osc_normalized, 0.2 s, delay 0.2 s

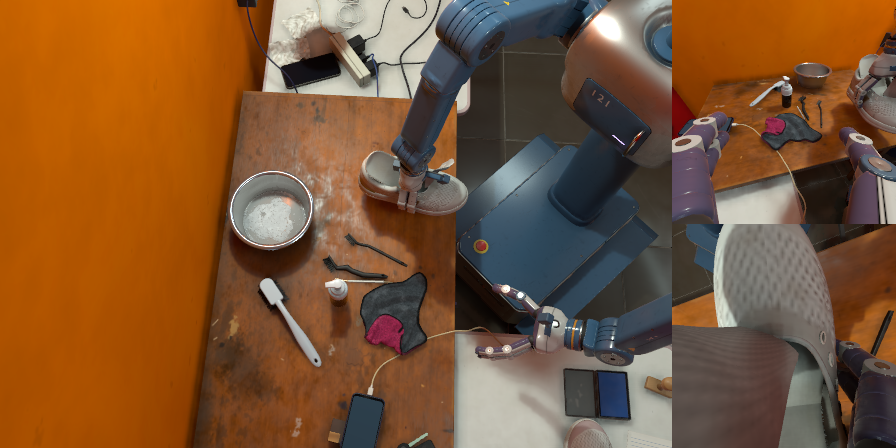R 452 -230 98, -12 0 -99, 85 52 -10, 83, tips 0 -53 145, 12 49 147, -12 46 146. L 583 125 227, 49 -78 -38, -86 -51 -6, 124, tips 0 71 146, 12 -70 147, -12 -70 147. Camera 992 173 1576, -21 -29 -93, -76 65 -3

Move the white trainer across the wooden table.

[0.032, 0.071, -0.014, -0.006, -0.034, -0.242, -0.08, 0.000, 0.000, 0.000, 0.000, 0.000, 0.000, 0.000, 0.000, 0.000, -0.046, -0.122, -0.104, 0.026, 0.015, -0.228, -0.96, 0.000, 0.000, 0.000, 0.000, 0.000, 0.000, 0.000, 0.000, 0.000]
